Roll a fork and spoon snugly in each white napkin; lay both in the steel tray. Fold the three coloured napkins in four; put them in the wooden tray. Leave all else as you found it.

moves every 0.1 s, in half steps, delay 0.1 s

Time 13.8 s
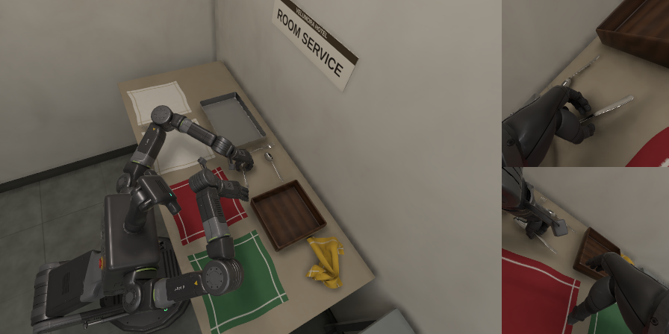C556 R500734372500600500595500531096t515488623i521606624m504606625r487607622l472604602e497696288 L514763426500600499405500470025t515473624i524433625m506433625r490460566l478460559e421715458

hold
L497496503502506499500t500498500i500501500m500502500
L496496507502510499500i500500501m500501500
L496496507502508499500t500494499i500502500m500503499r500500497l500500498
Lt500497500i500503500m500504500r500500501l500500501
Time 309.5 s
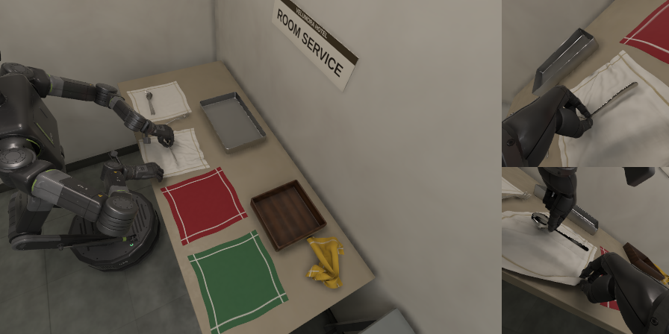C556 R412762412519596519587474542000t517549620i523559626m503553624r487551622l472553609e415689329 L419757454500600501410500456000t515461624i517447625m507455564r490458558l478459552e342721500

L498514499
L498516501
L498512501
L498510501
L498508501
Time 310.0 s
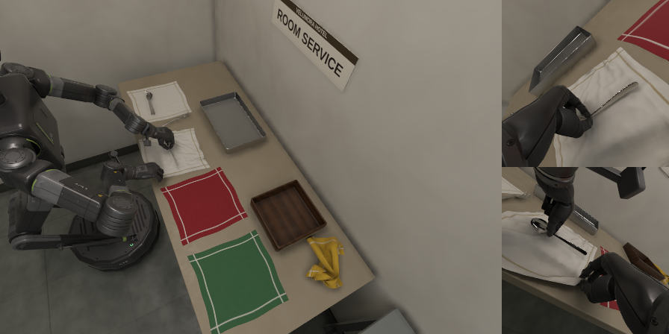C556 R412762412519596519587474542000t517549620i523559626m503553624r487551622l472553609e415689329 L419761454500600501410500456000t515461624i517447625m507455564r490458558l478459552e341723499

hold
hold
hold
hold
L497498503
hold
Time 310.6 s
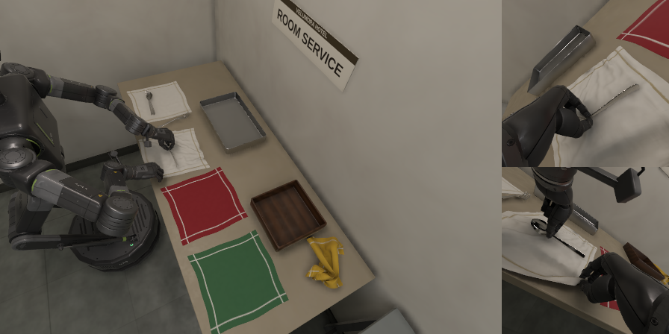C556 R412762412519596519587474542000t517549620i523559626m503553624r487551622l472553609e415689329 L419762454500600501410500457000t515461624i517447625m507455564r490458558l478459552e341723499

hold
hold
Lt500497499i500502499
Lt501500500i500501500
L498500501t500501500i500499500
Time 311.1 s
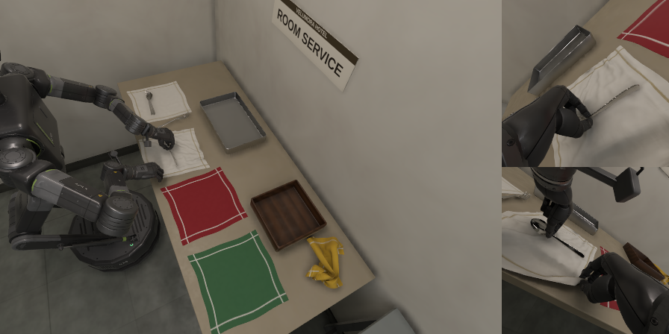C556 R412762412519596519587474542000t517549620i523559626m503553624r487551622l472553609e415689329 L419762454500600501410500457000t515462624i516447625m507455564r490458558l478459552e341723499

L498500501498498501500t500502500i500498500
Lt500502500i500498500e501494504
L496496501500500500500t500503500i500497500
Lt500507500i499493500m500500502r500500502l500501502
Lt500505500i499493500m500503504l500500503
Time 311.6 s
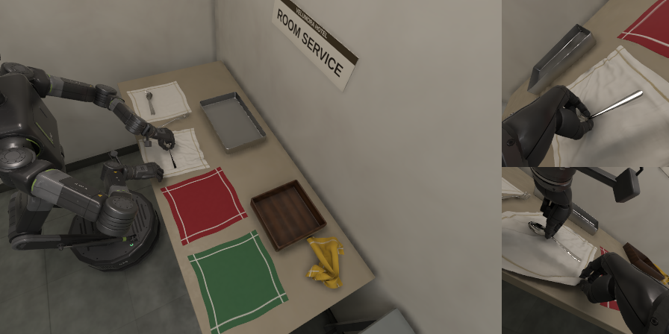C556 R412762412519596519587474542000t517549620i523559626m503553624r487551622l472553609e415689329 L419762454500600500410500456001t515465624i516443625m507455564r490458558l478459552e341723499

Lm500502505r500501506l500501503
Lt500502500i499497500m500500503
L499496502t500504500i499496500m500500502r500501505l501502503
L499492502m500500502l501501503
L498484501t500505500i500495500l501501503
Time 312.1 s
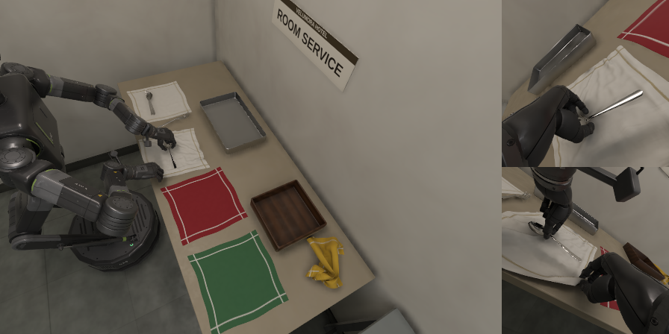C556 R412762412519596519587474542000t517549620i523559626m503553624r487551622l472553609e415689329 L419762454500600500410500456011t515472624i515435625m507457569r490460565l479461557e341723499

L499474502500502500500m499500502
L497462513500516500500t500505500i500495500m499500502l500500502
L496454530500530500500m500500502
L496460545500536500500t500504500i500496500m500500502
L496468553499538498500m500499502
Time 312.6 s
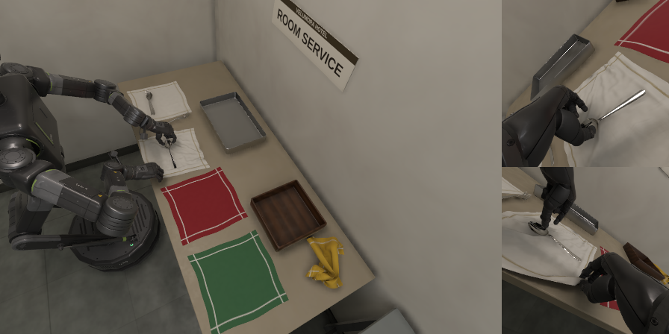C556 R412762412519596519587474542000t517549620i523559626m503553624r487551622l472553609e415689329 L419754458500600500405500469020t515478624i515429625m506457573r490460566l479461560e340719504

L495478557498538501500t500503500i500497500
L496482559498538501500t500503500i500497500
L498488561500538500500t500504500i500497500
L498490561499536498500i500497500
L496494555500532500500t500503500i500497500
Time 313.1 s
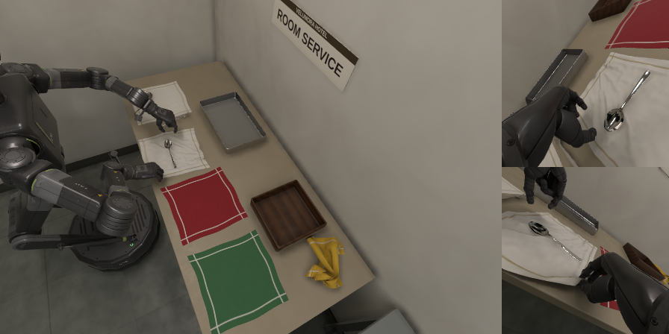C556 R412762412519596519587474542000t517549620i523559626m503553624r487551622l472553609e415689329 L419749473500600500400500504027t515482624i515424625m506456574r490460566l479461560e331712518

L496496547500528500500t500503500i500497500e479474529
L497498534500522500500t500503500i500497500
L498498523500514500500
L499498511500508500500
L499496502
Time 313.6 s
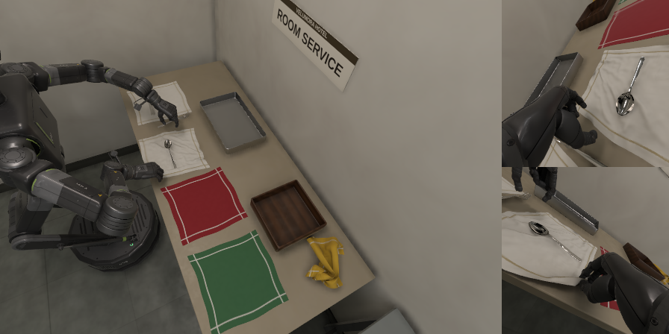C556 R412762412519596519587474542000t517549620i523559626m503553624r487551622l472553609e415689329 L418749483500600500403500524033t515486624i515420625m506456574r490460566l479461560e326706525

L498498501
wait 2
Lt500503501i499496501
Lt500511501i499488501
Lt500519501i500480500
Lt501520499i501481498
Lt501515497i501487497
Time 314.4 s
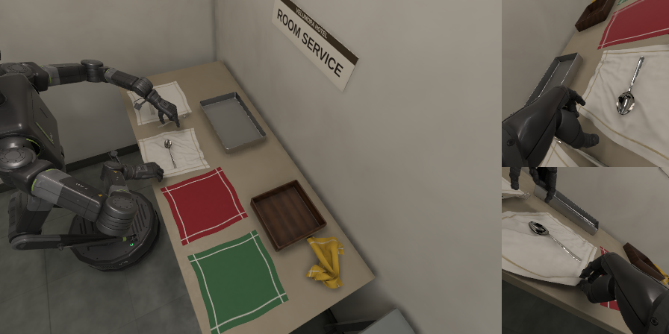C556 R412762412519596519587474542000t517549620i523559626m503553624r487551622l472553609e415689329 L418749483500600500403500524050t514497625i514407626m506456574r490460566l479461560e326706525

hold
Lt500504499
hold
Lt500494501i500501500
L497498505500504500500t500486501i500507500
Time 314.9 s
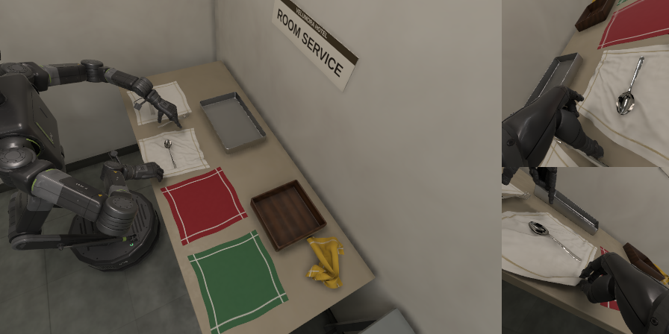C556 R412762412519596519587474542000t517549620i523559626m503553624r487551622l472553609e415689329 L418749483500600500403500524070t515513623i515398625m506456574r490460566l479461560e326706525

L497498513500510500500t500485499i500511500
L498498523500518500500t500487495
L500498529499524498500t500489489i500509491
L499498535499528498500t500488485i500512483
L498500540500532500500t501490488i501510484
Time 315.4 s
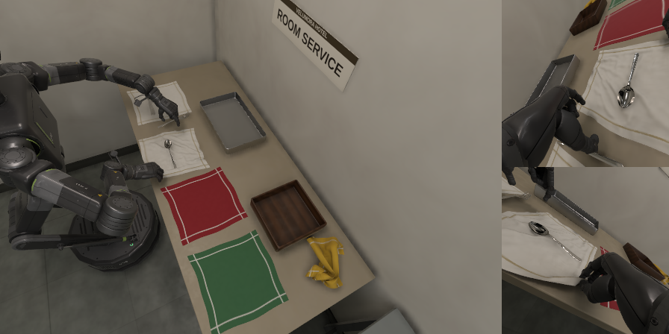C556 R412762412519596519587474542000t517549620i523559626m503553624r487551622l472553609e415689329 L418749487500600500407500536043t516492619i515412624m506456574r490460566l479461560e324705526

L499504542500534500500t500495493i501508491
L499506542500536500500t500496497i500503497
L499508542500536500500t500495499i500503499
L500510539500536500500t500498499
L500514537500536500500t500497499i500504499m500500498r500500498l500500498
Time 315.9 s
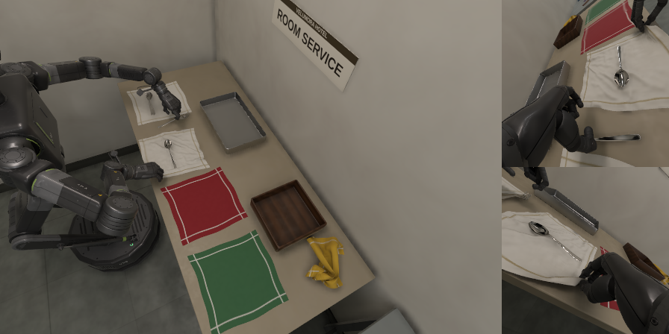C556 R412762412519596519587474542000t517549620i523559626m503553624r487551622l472553609e415689329 L419751498500600500422500562025t516481607i516425608m506456574r490460566l479461560e325703527

L501520535502536499500t500499500i500504500m500501500r499500500l500500499
L500522529502526499500t501497500i501505500r500500501l501500500
L500522521i501504500m500500501l500500501
L499520513500504500500t501496500i501505500r500500501
L500516506
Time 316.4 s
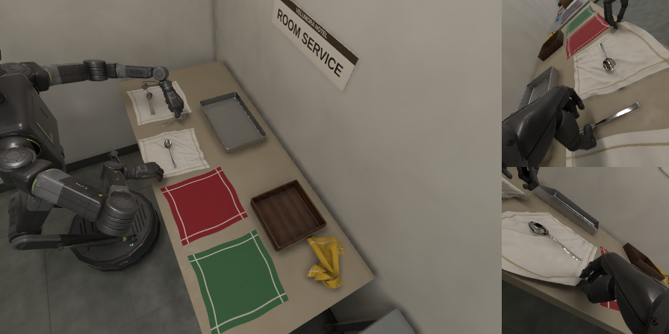C556 R412762412519596519587474542000t517549620i523559626m503553624r487551622l472553609e415689329 L419756507500600500439500579018t517477606i517431607m506457574r490460566l479461559e331704523

Lt500497500
Lt500497500
L498498501
Lt500500499i500503499m500500499r500500499l501500499
Lt500501500i499500500m500500501r500499500l501500500
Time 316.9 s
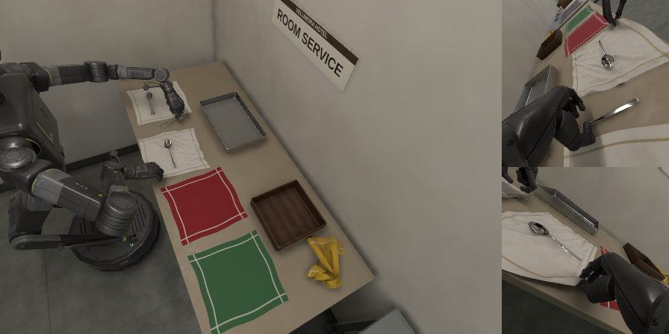C556 R412762412519596519587474542000t517549620i523559626m503553624r487551622l472553609e415689329 L419758507500600500440500580012t517472606i518434607m506456574r490460566l478461560e331705523

Lt501500500i500501500m500501500r500499500
Lt500500501i500499501m500500501r500500501
L498510501t500499500
L496526501
L496532501499500498500
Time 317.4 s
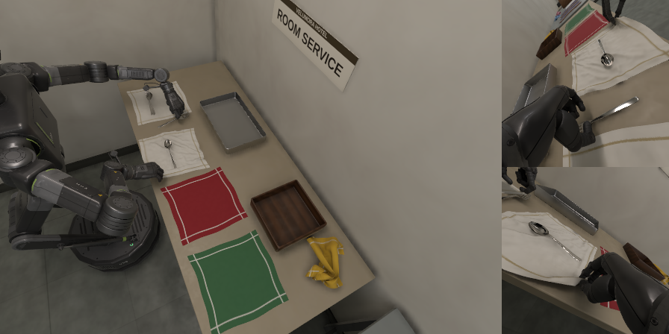C556 R412762412519596519587474542000t517549620i523559626m503553624r487551622l472553609e415689329 L419760508500600500440500580011t517472606i518435608m506457575r490460567l479461560e331705522

L498530501
L498522499
L499516498
L500510500
L498508501
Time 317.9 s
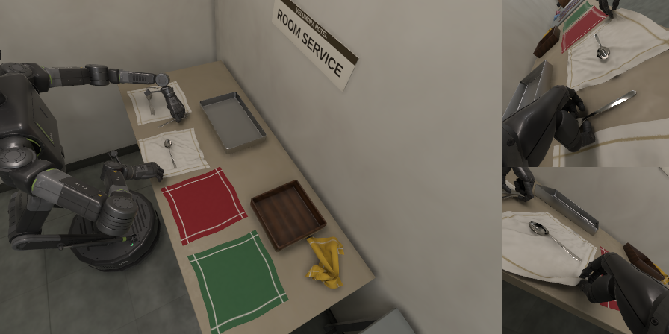C556 R412762412519596519587474542000t517549620i523559626m503553624r487551622l472553609e415689329 L419767508501600500440501580011t517472606i518435608m506457575r490460567l479461560e331708520

hold
hold
Lt500499500i500502500
Lt500495500i500505500
hold
Li501505500
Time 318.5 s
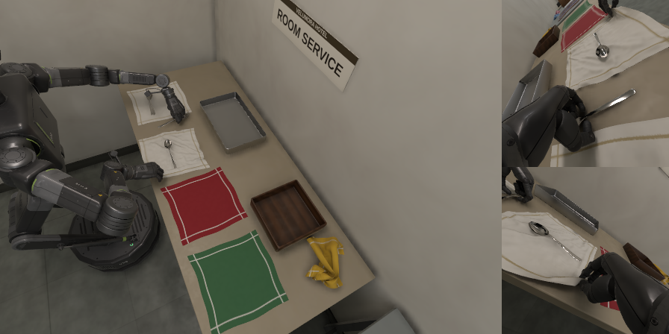C556 R412762412519596519587474542000t517549620i523559626m503553624r487551622l472553609e415689329 L419768508501600500440501580009t517471606i518436608m506457575r490460567l479461560e332709520

Lt500498500i501505500
Li501505500
Lt500498500i500505500
Lt500497500i500505499
Lt500497500i500505499
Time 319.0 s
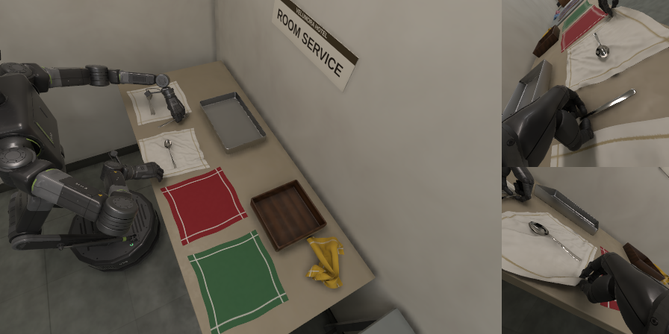C556 R412762412519596519587474542000t517549620i523559626m503553624r487551622l472553609e415689329 L419768508501600500440501580001t517466606i519444608m506457575r490460567l479461560e332709520

Lt500497500
Lt500500499i500502499m500500499r500500499
Lt501498498i501503498m500500497r500500497l500500498
Ll500500497
Lt501496498i501504498m500500497r500500497
Lm500500497r500500497l501500497
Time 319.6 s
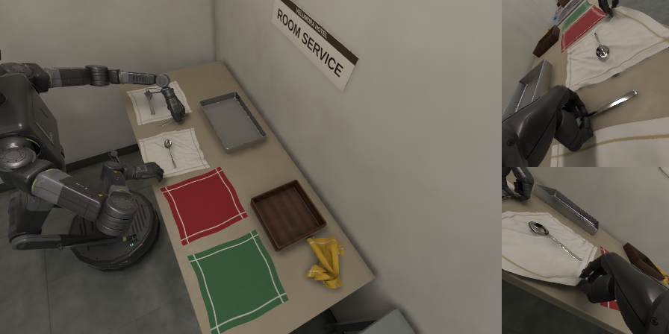C556 R412762412519596519587474542000t517549620i523559626m503553624r487551622l472553609e415689329 L419768508501600500440501580000t518464606i519447608m506457572r490460564l479461557e332709520

Lm500500497r500500497
Lm500500497r500500497l501499498
Lm500500497r500500497l500499498
hold
Lm500500497r500499498l500499498
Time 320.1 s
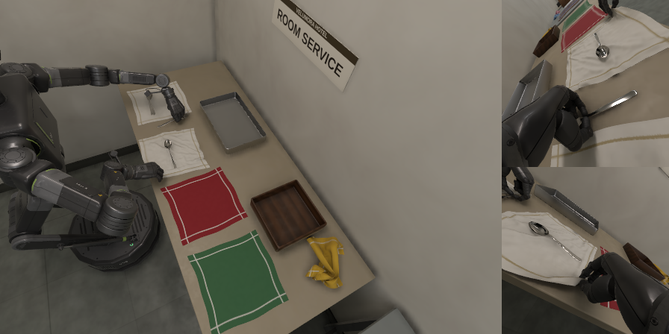C556 R412762412519596519587474542000t517549620i523559626m503553624r487551622l472553609e415689329 L419768508501600500440501580000t518464605i519447608m506456567r490460559l479460554e332709520

hold
L499500498
Lm500499499r499499499l500499499
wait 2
L499496498
L499492498e499490504
L498486499
L498482501
